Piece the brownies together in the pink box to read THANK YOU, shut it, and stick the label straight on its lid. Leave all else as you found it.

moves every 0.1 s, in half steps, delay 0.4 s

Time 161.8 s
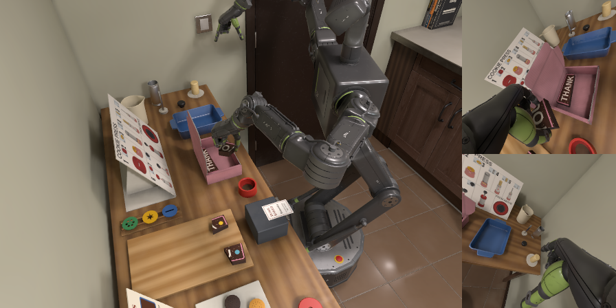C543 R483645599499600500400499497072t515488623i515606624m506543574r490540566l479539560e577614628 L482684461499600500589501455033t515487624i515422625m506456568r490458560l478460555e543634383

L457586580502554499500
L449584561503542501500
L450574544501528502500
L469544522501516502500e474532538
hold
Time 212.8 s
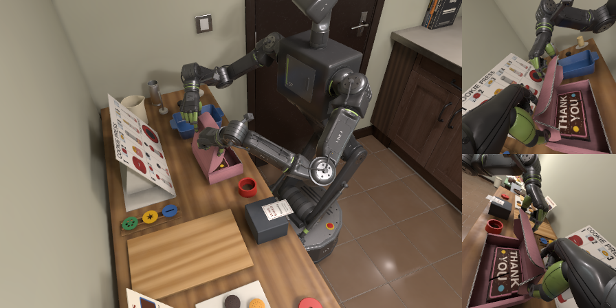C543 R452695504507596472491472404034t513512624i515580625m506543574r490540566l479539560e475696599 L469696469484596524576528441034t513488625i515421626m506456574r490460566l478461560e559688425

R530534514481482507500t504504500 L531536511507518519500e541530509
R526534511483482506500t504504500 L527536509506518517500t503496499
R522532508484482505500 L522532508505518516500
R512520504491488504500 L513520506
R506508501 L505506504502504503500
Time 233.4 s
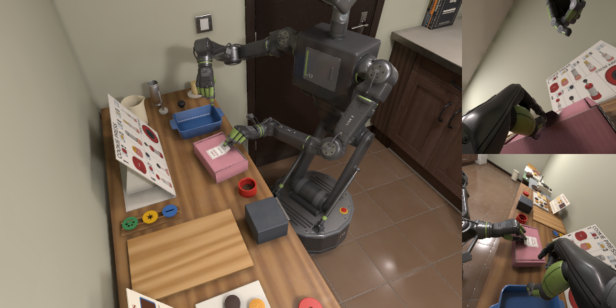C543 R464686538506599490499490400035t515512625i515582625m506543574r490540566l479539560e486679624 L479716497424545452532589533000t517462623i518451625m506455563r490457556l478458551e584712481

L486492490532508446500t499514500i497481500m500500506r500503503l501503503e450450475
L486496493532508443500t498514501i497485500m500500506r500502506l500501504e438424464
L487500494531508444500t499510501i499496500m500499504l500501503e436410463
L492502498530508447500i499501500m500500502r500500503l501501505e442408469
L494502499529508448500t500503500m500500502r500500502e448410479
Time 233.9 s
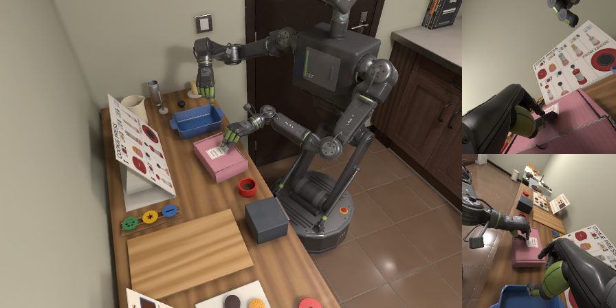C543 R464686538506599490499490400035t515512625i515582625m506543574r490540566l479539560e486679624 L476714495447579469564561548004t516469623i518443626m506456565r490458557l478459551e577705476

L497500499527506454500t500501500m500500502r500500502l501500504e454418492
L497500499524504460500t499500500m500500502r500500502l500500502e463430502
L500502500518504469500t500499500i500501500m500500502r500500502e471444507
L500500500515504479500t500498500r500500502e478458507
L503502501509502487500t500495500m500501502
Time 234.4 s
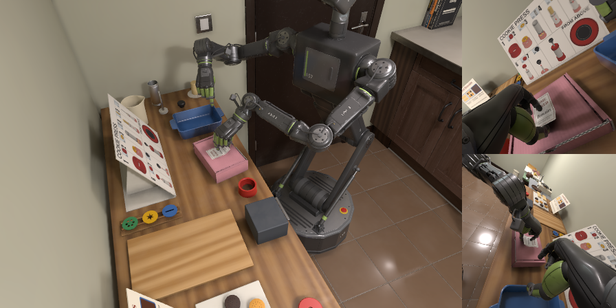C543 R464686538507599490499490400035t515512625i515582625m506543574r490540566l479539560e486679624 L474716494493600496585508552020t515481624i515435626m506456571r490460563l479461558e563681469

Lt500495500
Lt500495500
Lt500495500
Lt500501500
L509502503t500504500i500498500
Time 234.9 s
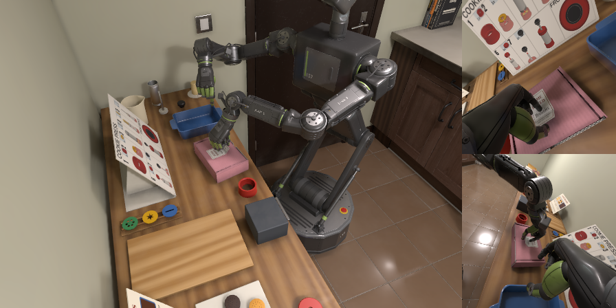C543 R464686538506599490499490400035t515512625i515582625m506543574r490540566l479539560e486679624 L474716494515598508585483549016t515477624i515435626m507456573r490460566l479461560e558672470

L510502505t500508500i500492500e502496496
L513500506t500509500i500488500e502488492
L513500506i500488500e502490492
L512500504i500489500e501494494
L509500503i500491500e501490494
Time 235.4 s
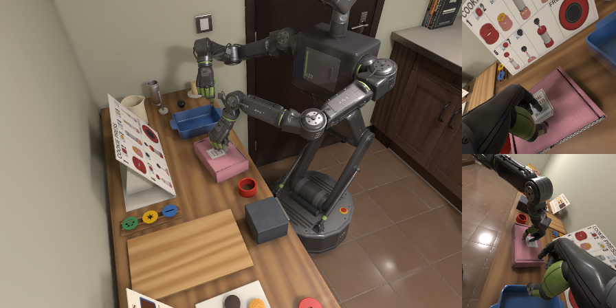C543 R464686538507599490499490400035t515512625i515582625m506543574r490540566l479539560e486679624 L474716495515598508585483549015t515476624i515435626m507457574r490460566l479461560e558671470

L507500503i499492500e500488496
Le499490498
L498494497497500507500
L492488491493500514500e501480490
L487488487488500522500i500502500e503480486
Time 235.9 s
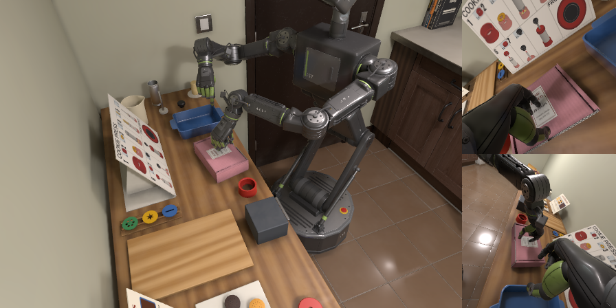C543 R464686538506599490499490400035t515512625i515582625m506543574r490540566l479539560e486679624 L477716496515598508585483549028t515483624i515423625m507457574r490460566l479461560e559668467

L483492485486498526500i500504500e505492490
L490504492490500518500e502502496
L499512498e501508502
L502514499498500501500
L503512498
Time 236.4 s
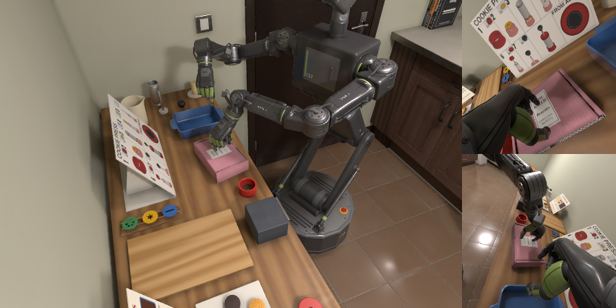C543 R464686538507599490499490400035t515512625i515582625m506543574r490540566l479539560e486679624 L473714494503600502587496550031t515484624i515420625m507457574r490460566l479461560e560665464

L504508500
L504502500
L502496499i501501500
L501490497
L491486494
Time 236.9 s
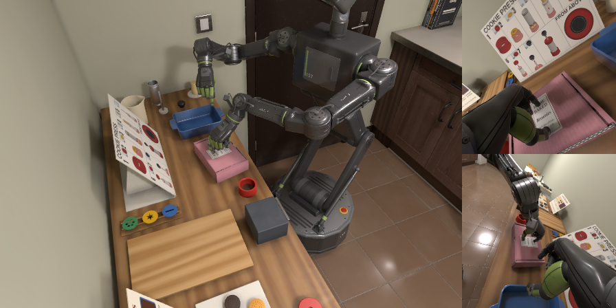C543 R464686538506599490499490400035t515512625i515582625m506543574r490540566l479539560e486679624 L472717493498600498587503550029t515484624i514422625m507457574r490460566l479461560e560666464

L484488489
L487496491
L495506496
L502510499
L504508500
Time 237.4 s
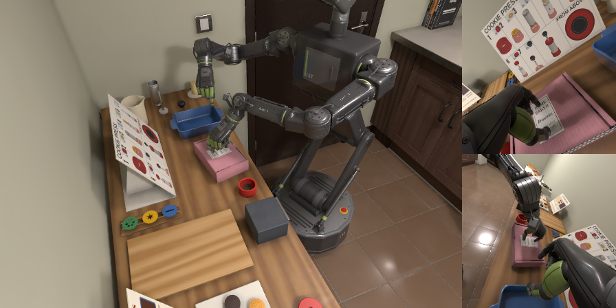C543 R464686538507599490499490400035t515512625i515582625m506543574r490540566l479539560e486679624 L470716492498600498587503550029t515484624i515423625m507457574r490460566l479461560e559665465

L504504500
L504502500
L503494498i499500501
L504482500
L506460501
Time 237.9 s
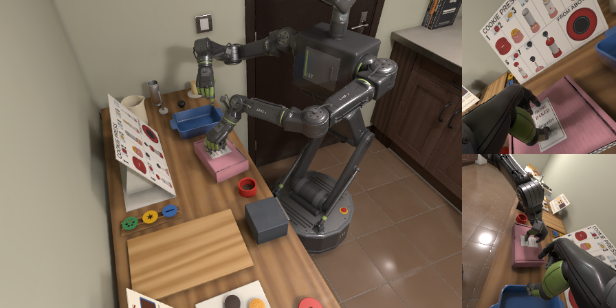C543 R464686538506599490499490400035t515512625i515582625m506543574r490540566l479539560e486679624 L468717491497600498587503550029t515484624i515423625m507457574r490460566l479461560e559666466

L512442504
L524424511e502454484
L534412519e504432481
L542414525e503436486
L544424524e506450487
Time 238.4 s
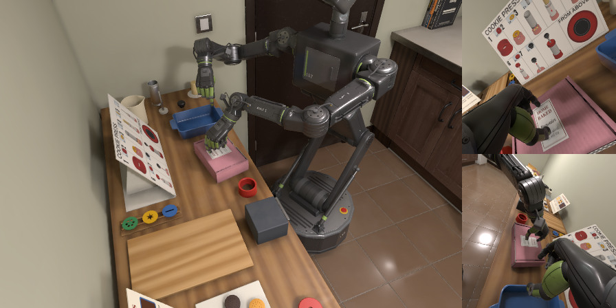C543 R464686538507599490499490400035t515512625i515582625m506543574r490540566l479539560e486679624 L469712491498600498587503550029t515484624i514422626m507457574r490460566l479461560e559663464

L536444519
L525462513
L514482507
hold
L503496501
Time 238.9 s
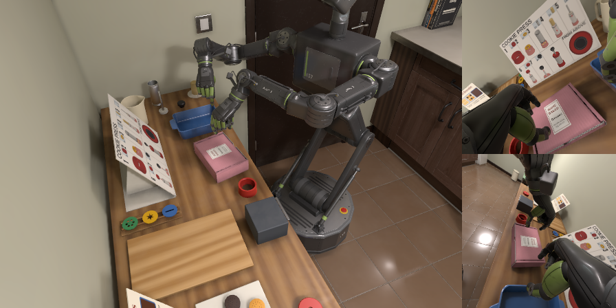C543 R464686538506599490499490400035t515512625i515582625m506543574r490540566l479539560e486679624 L478691497497600498587503550029t515484624i514423626m507457574r490460566l479461560e561648460

hold
L503498501
hold
hold
hold
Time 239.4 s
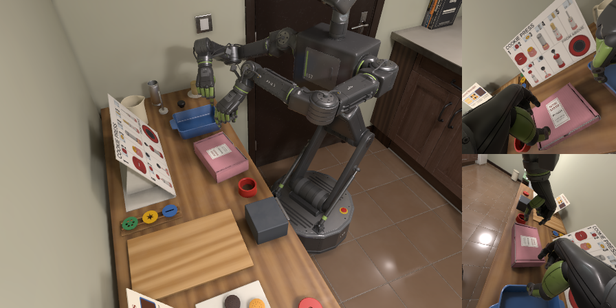C543 R464686538507599490499490400035t515512625i515582625m506543574r490540566l479539560e486679624 L480687498498600498587503550029t515484624i514423626m507457574r490460566l479461560e561647460

hold
hold
hold
hold
hold
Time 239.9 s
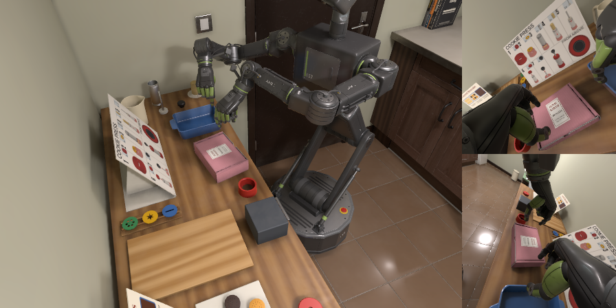C543 R464686538506599490499490400035t515512625i515582625m506543574r490540566l479539560e486679624 L480687498498600498587503550029t515484624i514423626m507457574r490460566l479461560e561647460

hold
hold
hold
hold
hold
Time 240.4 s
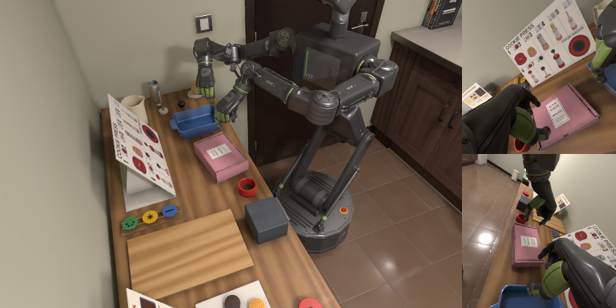C543 R464686538506599490499490400035t515512625i515582625m506543574r490540566l479539560e486679624 L480687498498600498587503550029t515484624i514423626m507457574r490460566l479461560e561647460

done
